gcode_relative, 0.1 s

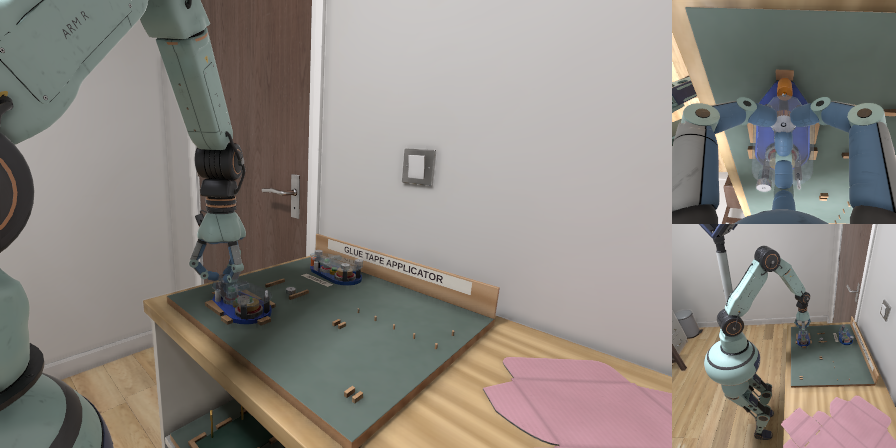R 380 240 58, -1 -1 -100, 87 -49 0, 16, tips 0 -16 131, 14 8 131, -14 8 132. Base. Camera 15 -418 357, 72 66 -23, 68 -73 4

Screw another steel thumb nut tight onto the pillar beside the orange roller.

G91 G1 X-0.3 Y-0.1 Z0.0 A0.1 B0.0 C-11.4 S1.1
